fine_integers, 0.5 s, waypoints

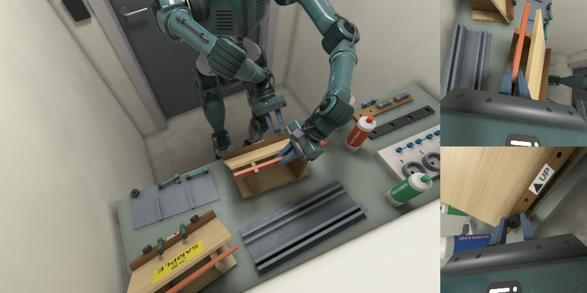R 411 11 75, 82 -5 -57, -44 -69 -57, 28. L 578 -84 194, -4 -58 -81, -100 6 1, 9. Base. Camera 839 -321 842, -51 12 -86, 38 92 -10
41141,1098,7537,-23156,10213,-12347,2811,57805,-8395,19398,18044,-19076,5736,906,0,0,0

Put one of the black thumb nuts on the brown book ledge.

41630,1042,7168,-22549,11054,-12027,0,57863,-8412,19312,18052,-19065,5731,0,62,-16,-2
